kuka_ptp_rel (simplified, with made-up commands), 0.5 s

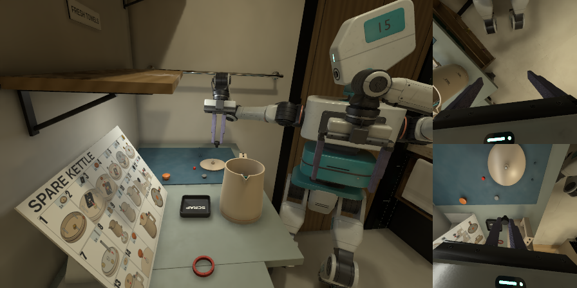R joints 118 113 -79 122 104 -101 -7, 300 -472 974, 41 14 -90, -33 94 -1, 22. L joints 110 3 -84 75 -73 101 -106, 439 -37 981, 0 0 -100, 0 100 0, 128. Torso joints 245. Base. Camera 1043 -163 1261, -86 -36 -35, -40 91 5

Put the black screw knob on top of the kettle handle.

R: PTP_REL {A1 -3.03, A2 -19.65, A3 1.17, A4 -3.51, A5 7.43, A6 3.93, A7 -1.62}
R: GRIP(0.0)
L: PTP_REL {A1 0.03, A2 0.05, A3 0.03, A4 0.11, A5 0.02, A6 0.00, A7 0.07}
